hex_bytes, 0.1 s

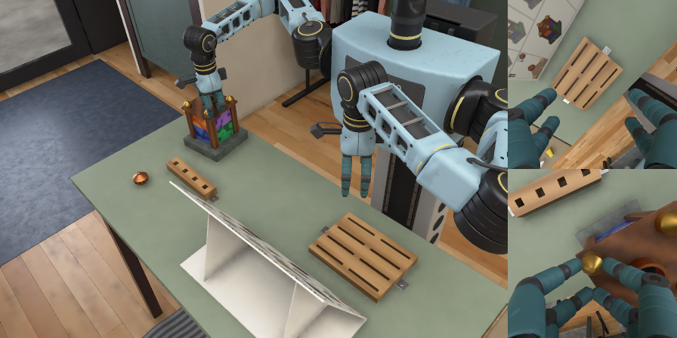R -187 727 1063, 1 100 0, -35 0 94, 19, tips 18 -18 130, 19 18 130, -19 6 127, -19 -6 127. L 151 644 664, 0 100 0, 18 0 98, 79, tips 19 48 131, 19 -48 131, -19 -48 131, -19 48 131. Base. Camera 895, -6 67 74, 100 10 0

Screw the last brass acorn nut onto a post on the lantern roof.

7FE7D48008077F3A8EF6E800800800800800800800800800800800800800800800800800800495800800800800800800800800800800800800800800800
